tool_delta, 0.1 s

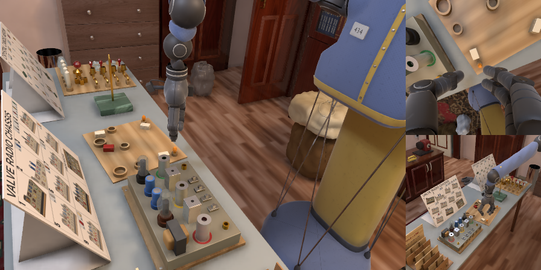R -46 529 822, 0 100 0, 2 0 100, 37, tips 0 -31 176, 15 29 178, -15 29 178. Base. Camera 651, 4 55 83, 100 -8 0

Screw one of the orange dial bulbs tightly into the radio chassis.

R502515526500500490501t500500501i500500500m500499500
